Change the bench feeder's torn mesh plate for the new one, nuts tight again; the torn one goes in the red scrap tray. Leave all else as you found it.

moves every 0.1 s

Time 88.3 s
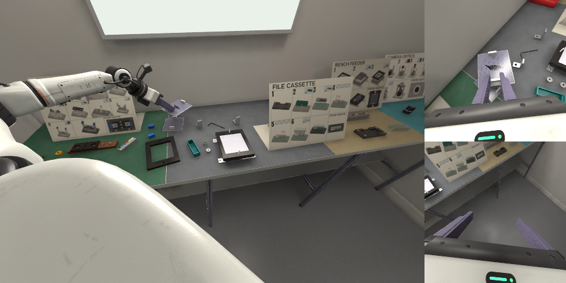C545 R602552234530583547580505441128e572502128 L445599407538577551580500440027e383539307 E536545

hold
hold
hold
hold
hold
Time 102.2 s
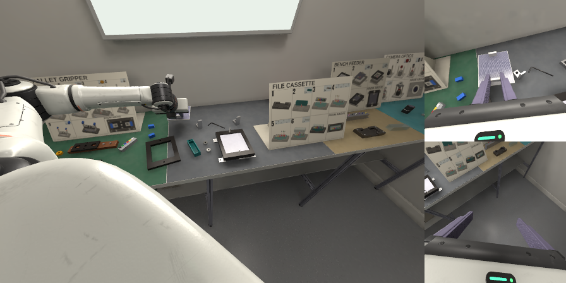C545 R602552234530583547580505440128e572502128 L457602397495573568600500508027e395541320 E536545

L547500474500498500500
L547500473500498500500
L548500473500498500500
L547500473500498500500
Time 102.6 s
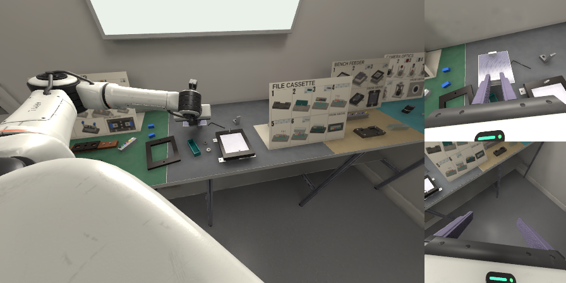C545 R602552234530583547580505440128e572502128 L480602384492573568599500512027e411543331 E536545

L547500473500498500500e549503520
L547500473500498500500e551501517
L547500473499498500500
L547500473500498500500
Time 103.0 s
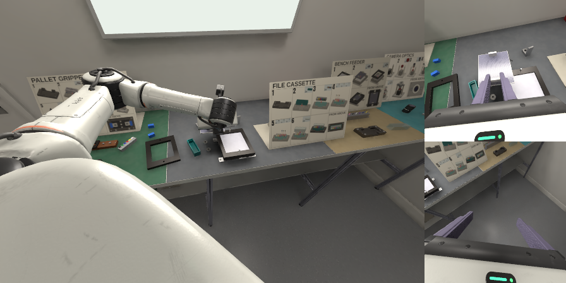C545 R602551234530583547580505440128e572502128 L501602371490573567599500515027e434543338 E536545

L547500473500498500500e556499504
L547501473e557487500
L545503474500499499500e556479496
L531513482500499499500e540488494
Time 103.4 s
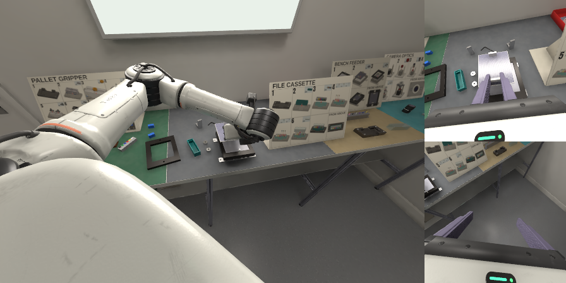C545 R602552234530583547580505440128e572502128 L521603360488573567598500518027e460540338 E536545

L515523491e522504495
L504526497e510512497
L501520500
L500511500
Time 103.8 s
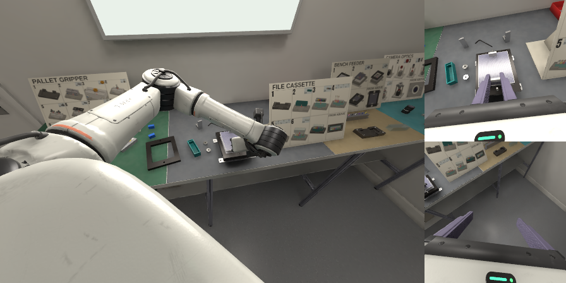C545 R602552234530583547580505440128e572502128 L525613357488573567598500518027e466543337 E536545

L500503500500500500500
hold
hold
L500500500
L500502500500499500500
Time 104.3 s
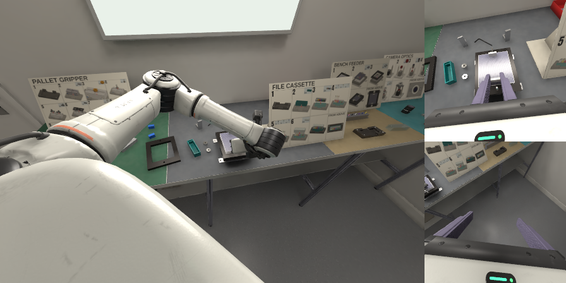C545 R602552234530583547580505440128e572502128 L525614357488573567598500519027e466544337 E536545

L500504500
L501505500
L500505500
L500505500
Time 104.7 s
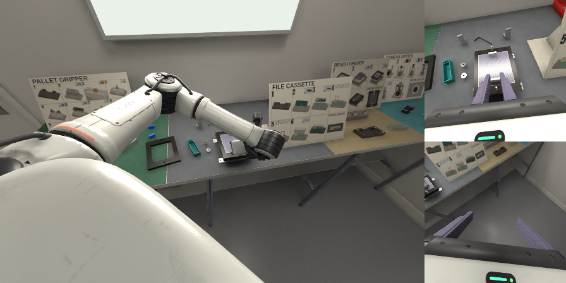C545 R602552234530583547580505440128e572502128 L525617357487573567598500519027e466545337 E536545

L500504500
L500502500
hold
hold
L500501500500500500515
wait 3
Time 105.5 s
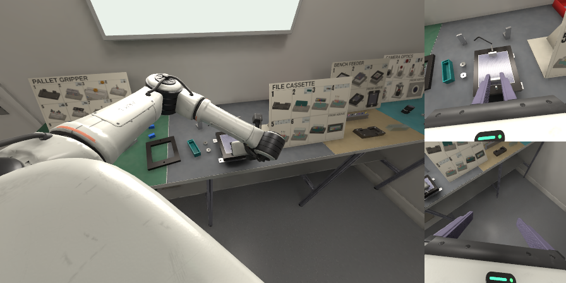C545 R602553234530583547580505440128e572502128 L526617357487573567598500519027e467545336 E536545

hold
hold
L499494500
L499484500
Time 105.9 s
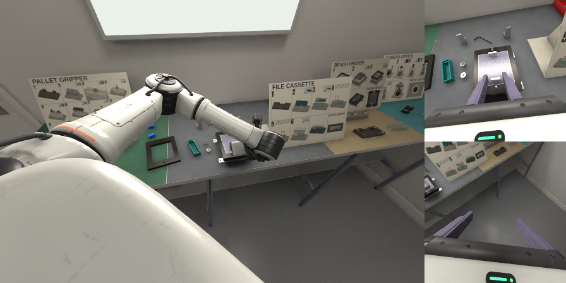C545 R602552234530583547580505440128e572502128 L525617357487573567598500519042e467545337 E536545

L493475501
L480472503500499500500
L465477506500498500494
L453489507499497500500
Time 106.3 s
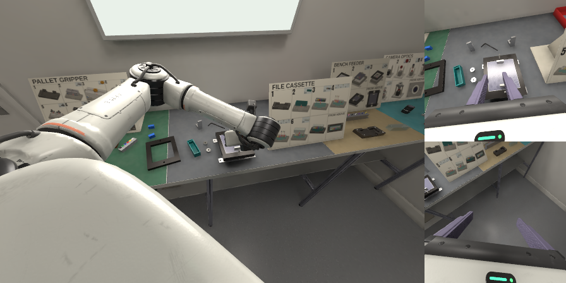C545 R602553234529583547580505441128e572502128 L517606359487573567598500520042e457539339 E536545

L447498508499496500500
L446501508500495501500e452496499
L445500508500495501500e450495496
L445499508499495500500e447499491
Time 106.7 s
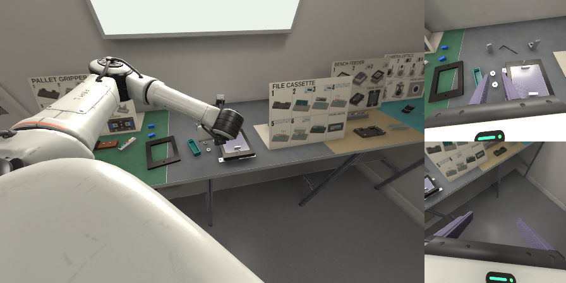C545 R602552234529583547580505441128e572502128 L493605362483574565597499526036e434538339 E536545

L445500508500495500500e448500486
L446502508500496501500e449500483
L446500508500496500500
L446502507500496500500
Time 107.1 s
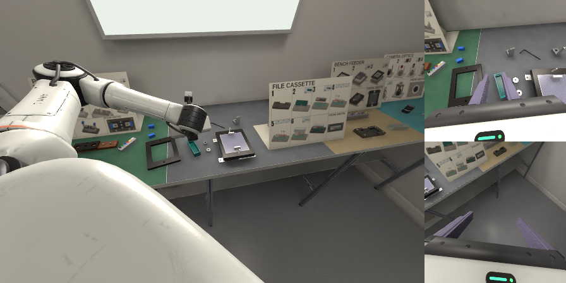C545 R602552234529583547580505441128e572502128 L469605366479574564595499532036e410538330 E536545

L452514506499496501500
L465529505
L479535503
L491531501
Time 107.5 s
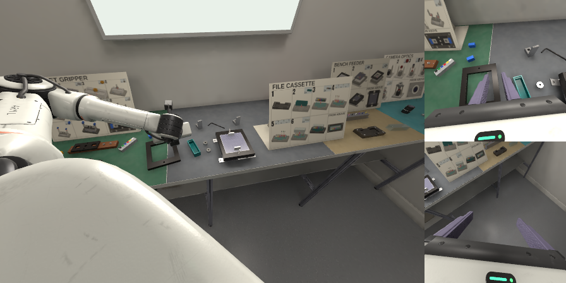C545 R602552234530583547580505441128e572502128 L453616368477575562594500535036e398541322 E536545

L498520500
L500508500
hold
L500500500
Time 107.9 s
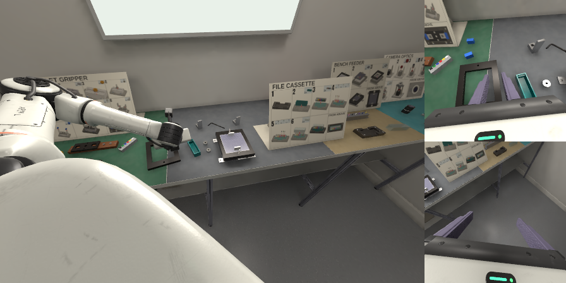C545 R602552234530583547580505440128e572502128 L452621368476574563594500535036e399542323 E536545

hold
hold
hold
L501500500
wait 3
L499507501
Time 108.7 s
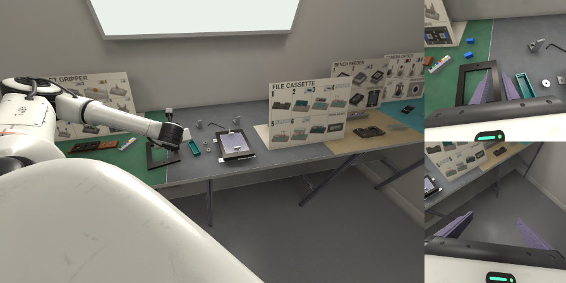C545 R602552234530583547580505440128e572502128 L452621368476574562594500535036e399542323 E536545

L498514501
L499517501
L500515500
L500509500
